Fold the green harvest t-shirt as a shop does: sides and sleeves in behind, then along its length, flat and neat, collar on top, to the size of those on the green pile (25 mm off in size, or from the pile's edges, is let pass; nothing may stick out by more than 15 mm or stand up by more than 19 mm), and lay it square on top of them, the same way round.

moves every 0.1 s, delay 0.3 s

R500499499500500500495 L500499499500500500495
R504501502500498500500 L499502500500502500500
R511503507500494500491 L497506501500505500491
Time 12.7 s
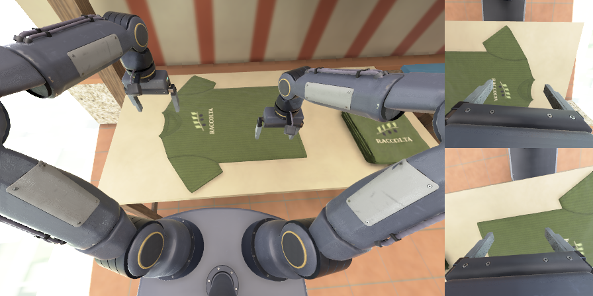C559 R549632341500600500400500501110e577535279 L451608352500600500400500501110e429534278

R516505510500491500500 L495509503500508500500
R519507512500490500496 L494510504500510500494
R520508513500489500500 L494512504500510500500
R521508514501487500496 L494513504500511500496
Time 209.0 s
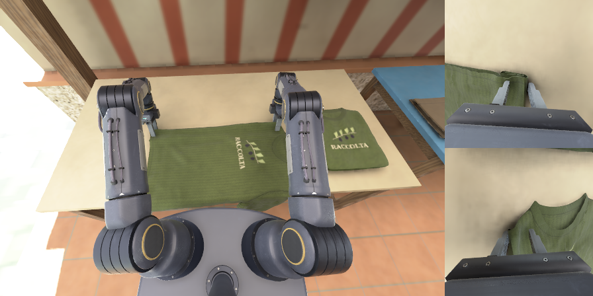C559 R570679389502595469505469405050e557592336 L419679381501595469495531595050e438584333

R500477498506500500500 L500477498506500500500
R500474493507500500500e495465488 L500473494507500501500
R501470484508500500500e494454480 L501470485508500501500
R502468476509500501500e497448473 L502469476508500500500
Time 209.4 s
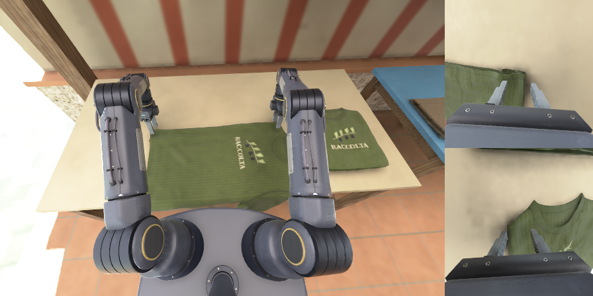C559 R570673390502596473505473404050e557584333 L419673382501596473495527596050e438577330

R502469468508500501500 L502469467508500500500
R502474463507500500500 L502473463507500501500
R502479459506500500500 L503478460507500500500e500462461
R502484458506500501500 L503484458506500500500
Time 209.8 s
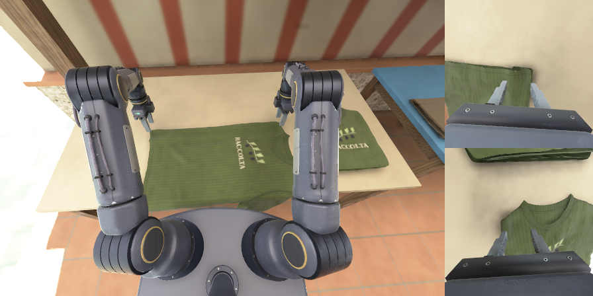C559 R571662384501599484505484401050e555567325 L419662376501599483495517598050e438562321

R502489459506500501500 L502489459505500500500
R503493462504500500500 L502493463504500500500
R502497469503500500500 L502496469503500500500
R501499476502500500500 L502499476502500501500
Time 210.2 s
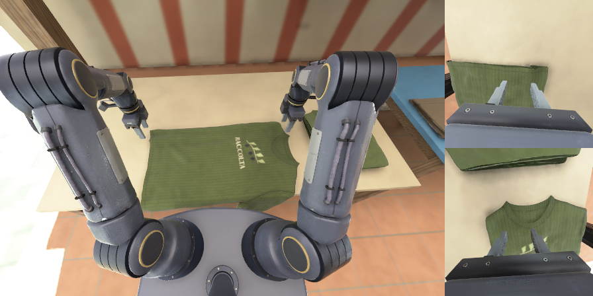C559 R572652366500600496505496400050e558544305 L420652357500600495495505600050e437542300

R501500486 L501500486
L500500495500500500500
hold
hold
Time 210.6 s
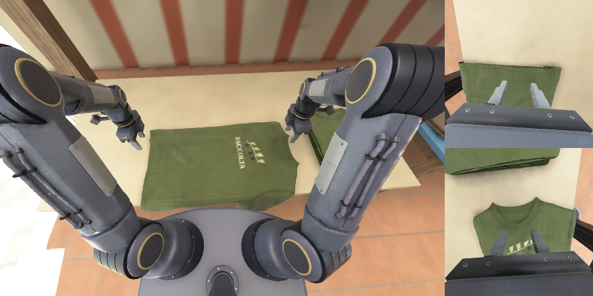C559 R572651355500600500505500400050e561539297 L421651346500600500495500600050e435537291

hold
hold
R500499499
R501499499
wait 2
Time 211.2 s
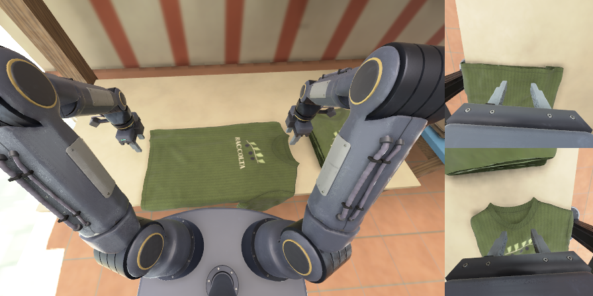C559 R572651353500600500505500400050e561539297 L421651345500600500495500600050e435537291

hold
R501499494500499500500 L501499491500499500500
R502500487 L502500482
R503501483501499500500 L503501477501499500500
R504503481500498500500e501496492 L504502475500498500500
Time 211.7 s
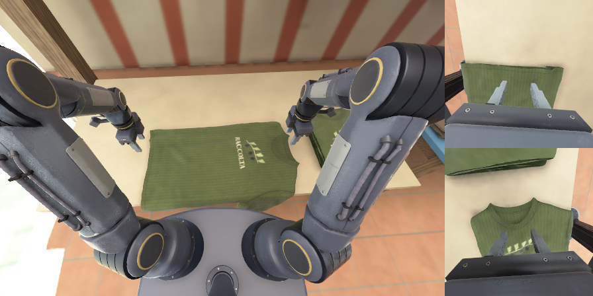C559 R573651353500600500506500400050e561539296 L421651345500600500495500600050e435537290

R504505480500498500500 L504504474500498500500
R504507479 L504507473500498500500
R505508479500498500500 L504509471500498500500
R505510479500498500500 L504510472500498500500
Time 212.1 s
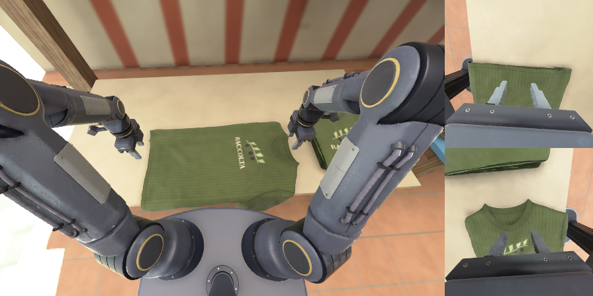C559 R574652346500600500508500400050e563537292 L423652335500600500493500600050e433534283

R505512478500498500500 L504511472500498500500
R505512479 L503512474500498500500
R505516480500499500500 L503516475e502500504
R505520481 L503520477
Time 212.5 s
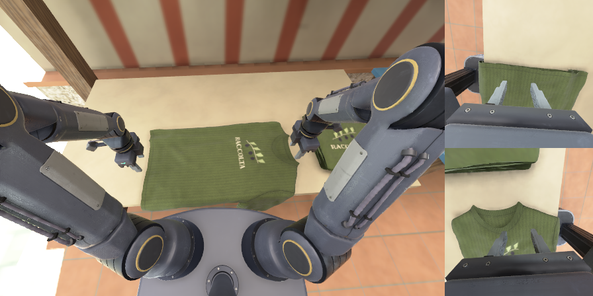C559 R576655338500600500510500401050e565536290 L424655325500600500490500599050e432533279

R504522484 L503522480
R503523487 L502523484
R502523490 L501523488
R501521494 L501522493
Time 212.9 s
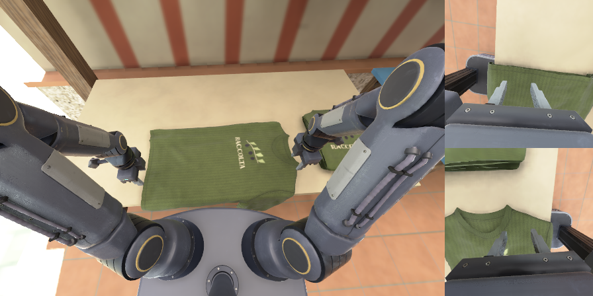C559 R578664329500600500512500401050e568538292 L425664313500600500488500599050e432534282

R500519496 L501520496
R500516498 L500516497
R500509499 L500508498
L500502499
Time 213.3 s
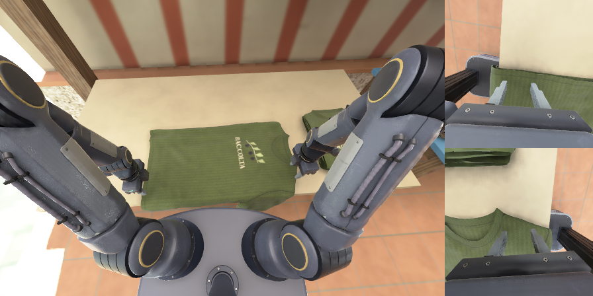C559 R579674325500600500512500401050e570543300 L426674309500600500488500599050e430540294

hold
hold
hold
hold
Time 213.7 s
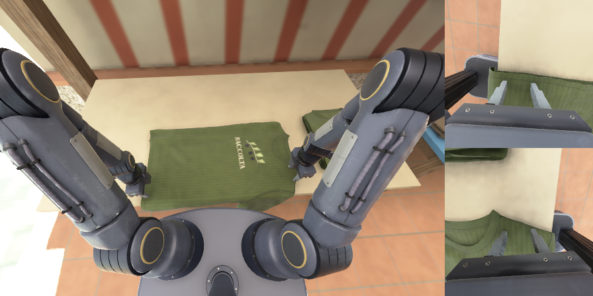C559 R579678325500600500512500401050e571544302 L426678308500600500488500599050e430542296

hold
R500500499
hold
L500500500
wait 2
R499501499 L500501499
R498503500 L500503499
R498505500 L499505499
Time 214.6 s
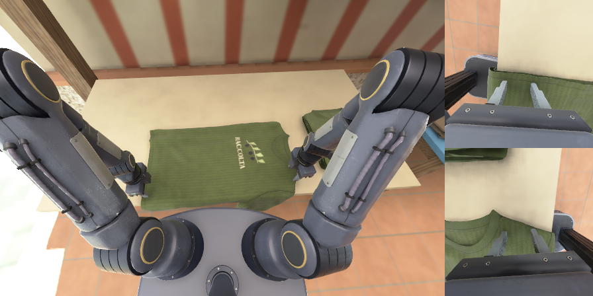C559 R579678325500600500512500401050e571544302 L426678309500600500488500599050e430542297

R498505500 L499505498
R497504500 L499505498
R498503499 L500504499
R499502499
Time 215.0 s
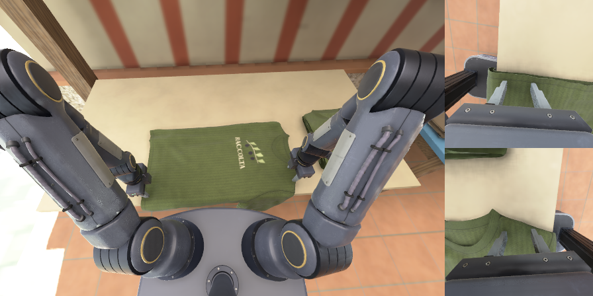C559 R578679325500600500512500401050e570546304 L426679309500600500488500599050e429543299

L500500499
hold
hold
hold
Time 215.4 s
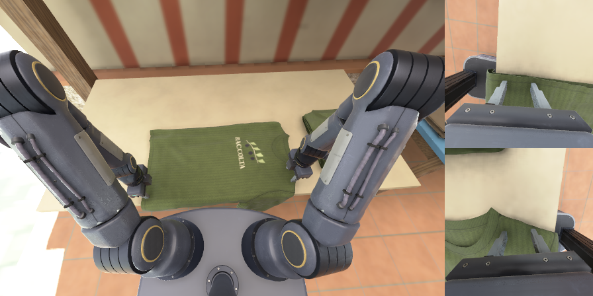C559 R577681325500600500512500401050e570547305 L426681308500600500488500599050e428544300

hold
R500501499 L500500499
L500501499
R500502500 L500502499
R500502500 L500502499
R500502499
L500501500
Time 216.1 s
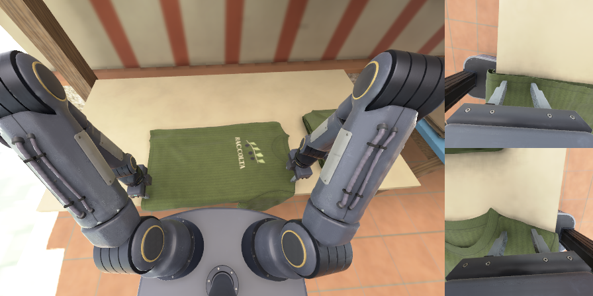C559 R577681326500600500512500401050e570547306 L426681308500600500488500599050e428545301

R500502499 L500502500
R500502499 L500502499
R500502499 L500502499
hold
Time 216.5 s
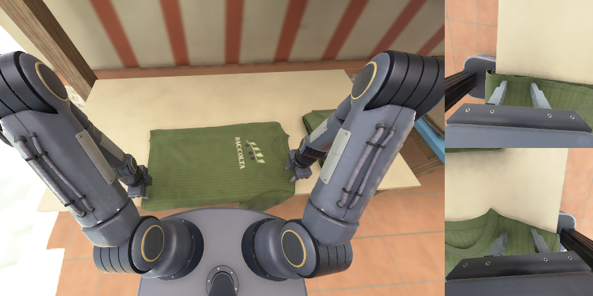C559 R577682326500600500512500401050e571548307 L426682308500600500488500599050e428546302

R500502499
hold
hold
R500501499
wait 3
